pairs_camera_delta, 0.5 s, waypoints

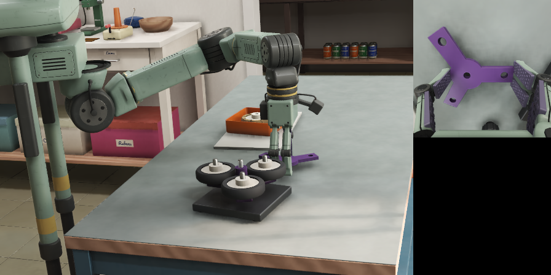R 170 53 1497, 7 95 30, -26 31 -91, 94. Base. Camera 543, -7 -95 -30

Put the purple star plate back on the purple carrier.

position x=-13 y=-62 z=-33 rotation rx=-0.2 ry=-2.8 rz=-1.1 grip=-11
